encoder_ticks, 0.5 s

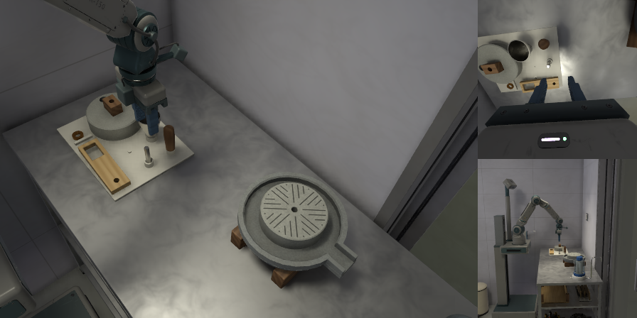R joints 13 27 24 114 -16 43 20, 512 47 182, -1 -1 -100, 0 -100 1, 42. Torso joints 586. Base. Camera 235 -525 807, 45 46 -77, 76 -64 6
2201,2356,2321,3340,1864,2536,2279,42,586,0,0,2048

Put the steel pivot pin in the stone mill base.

2150,2432,2307,3333,1810,2477,2352,42,586,0,0,2048
